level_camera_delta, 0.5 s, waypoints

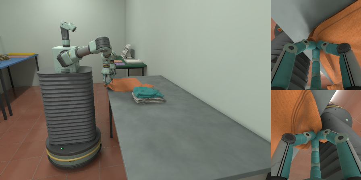R -249 419 1391, -2 100 -1, -97 -2 -24, 0, tips 0 -9 143, 7 4 143, -7 2 143. L -253 434 1696, -3 100 -1, 97 3 23, 1, tips 0 10 144, 7 -3 143, -7 -4 143. Base. Camera 473, 1 32 95, 100 -2 0

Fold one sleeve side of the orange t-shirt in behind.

R524478507500500502513t500518489i477487482m523489482 L506493502498500505512t500481488i478512483m523513483 B500500500
